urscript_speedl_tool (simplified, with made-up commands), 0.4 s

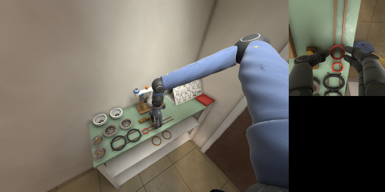R 84 663 485, -1 100 0, 47 0 -88, 42, tips 0 -32 177, 15 32 178, -15 32 178. Base. Head -8 38. Camera 718, 0 62 78, 100 0 0

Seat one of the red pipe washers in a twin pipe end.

speedl(in_tool([0.101, -0.085, -0.218, 0.00, 0.00, 0.00]), a=5)
rq_move(187)
set_thumb([0.000, 0.000, 0.000])
set_index([0.000, 0.000, 0.000])
set_middle([0.000, 0.000, 0.000])
set_base([0.000, 0.000, 0.000])
set_head([0.00, 0.00])
